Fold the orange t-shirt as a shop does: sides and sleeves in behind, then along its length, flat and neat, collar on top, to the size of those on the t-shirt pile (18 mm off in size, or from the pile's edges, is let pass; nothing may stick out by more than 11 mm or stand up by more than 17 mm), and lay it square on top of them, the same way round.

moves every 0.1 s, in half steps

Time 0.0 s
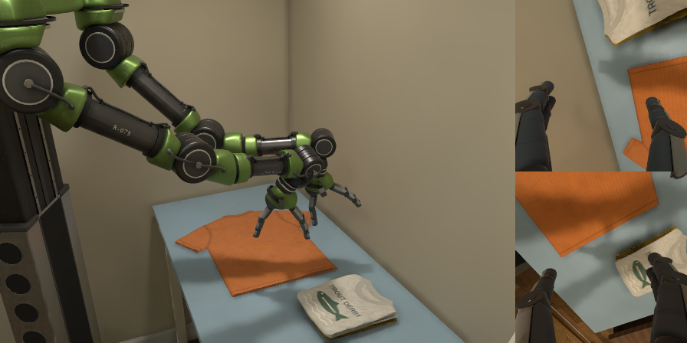C523 R512671538500600500600500495126t500425646i512574647m488574647e455593498 L556669565548588498412548504126t500575645i512426647m488426647e458606569

R496498498 L496498498
B501501505
B503504517
B507509533
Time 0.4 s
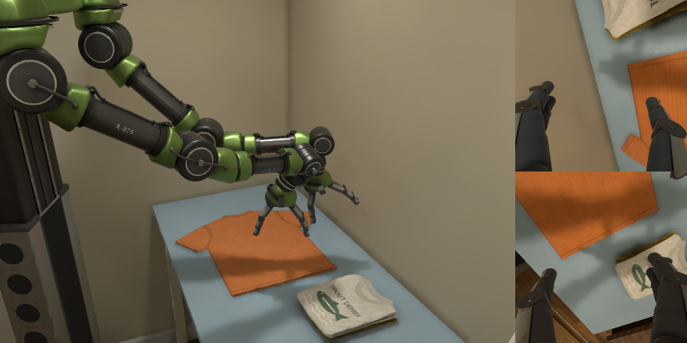C523 R512670543500600500600500499126t500425646i512574647m488574647e456592500 L555668571548588500412548501126t500575645i512426647m488426647e457606571

R497498501 B510514549
B512517561
B513519568
B514519570
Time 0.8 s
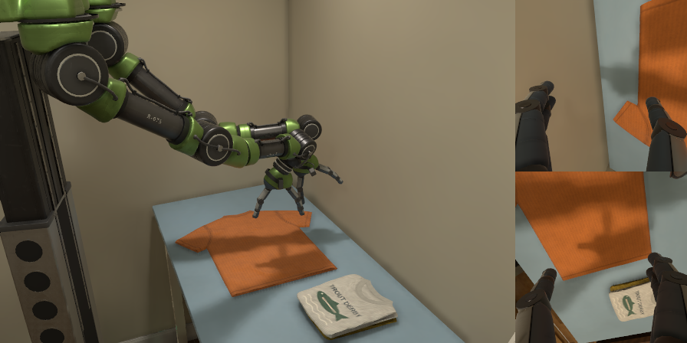C523 R511671576500600500599500517126t500425646i512574647m488574647e463592521 L548669611547588508413548485126t500575645i512426647m488426647e452606591

B514519568
B512517562
B509514552
B507510537
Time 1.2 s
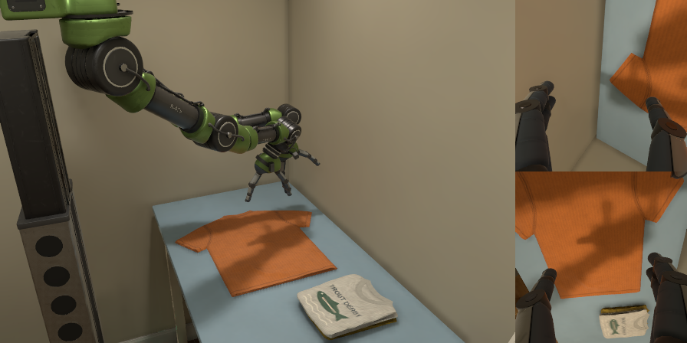C523 R503671606500600499594500533126t500425646i512574647m488574647e466593545 L534669647545588515417548471126t500575645i512426647m488426647e442606612

B504505520
hold
hold
hold
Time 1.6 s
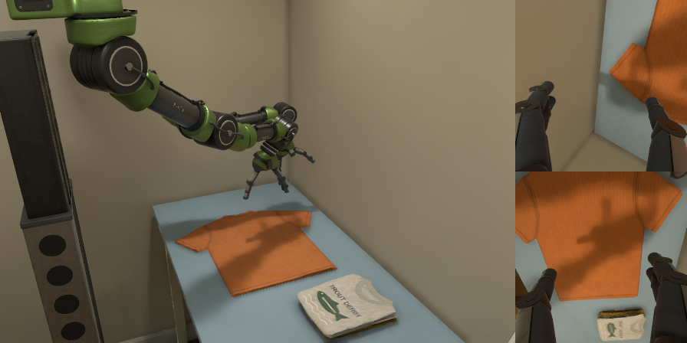C523 R502671609500600500594500535126t500425646i512574647m488574647e466593549 L532668650545588517418548469126t500575645i512426647m488426647e440606615

hold
hold
hold
hold
